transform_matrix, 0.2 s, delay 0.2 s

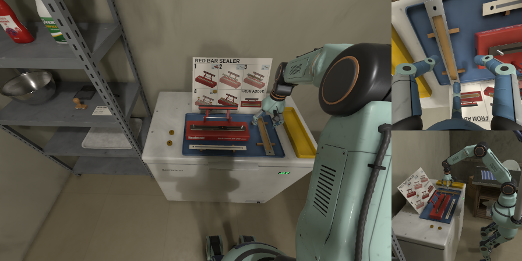R 536 -118 114, 1 -1 -100, 67 74 0, 74, tips 0 -45 147, 39 23 147, -39 23 147. Base. Head 0 52. Camera 48 210 665, 62 0 -79, 0 -100 0
matrix: -0.745 0.667 0.010 0.536 0.667 0.745 -0.007 -0.118 -0.012 0.002 -1.000 0.114; gripper: 0.074; thumb: 0.000 -0.045 0.147; index: 0.039 0.023 0.147; middle: -0.039 0.023 0.147
base: 0.000 0.000 0.000
head: 0.000 0.907

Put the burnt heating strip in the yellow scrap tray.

matrix: -0.158 0.987 0.011 0.527 0.987 0.158 0.001 -0.025 -0.001 0.011 -1.000 0.124; thumb: 0.000 -0.046 0.147; middle: -0.039 0.022 0.147
